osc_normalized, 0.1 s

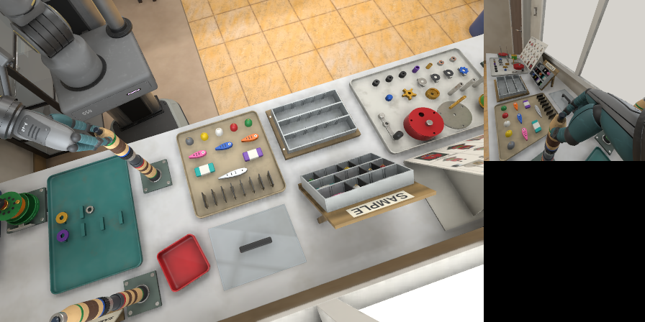R 480 77 1023, -18 47 -87, 93 37 0, 12, tips 12 22 105, 13 54 105, 5 38 53. Base. Camera 792 232 1419, -34 11 -93, 45 89 -6

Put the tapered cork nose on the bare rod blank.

[0.000, 0.000, 0.000, 0.000, 0.000, 0.000, 0.73, -0.001, -0.041, 0.009, -0.003, 0.045, 0.010, 0.000, 0.000, 0.000, 0.000, 0.000, 0.000]
